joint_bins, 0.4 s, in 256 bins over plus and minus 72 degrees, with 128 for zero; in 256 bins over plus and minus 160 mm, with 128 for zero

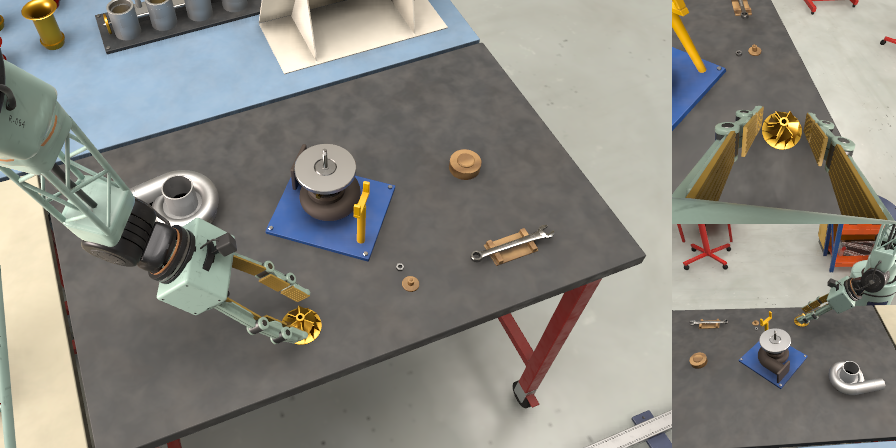R joints 31 30 136 -83 44 -20, 381 -483 52, -27 -64 -72, -92 39 1, 68. Torso joints 24. Base. Camera -173 -367 1123, 54 -19 -82, -36 -93 -2

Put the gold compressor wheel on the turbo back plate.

129 129 128 125 128 131 95 128 128 128 128
